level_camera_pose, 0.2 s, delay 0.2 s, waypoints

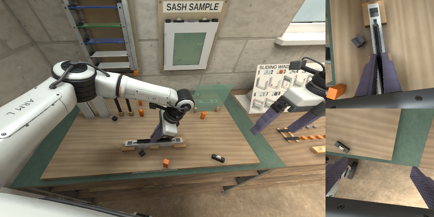R 389 338 226, 0 100 0, 100 0 7, 128. L -44 487 276, -44 90 -3, -7 0 100, 11. Base. Head 10 46. Camera 569, 0 72 70, 100 0 0
R597585307500600500600500507128 L489622319456590497493500600011 B500500500 E500500

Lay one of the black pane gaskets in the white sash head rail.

L489624319456590497494500600000 E499500
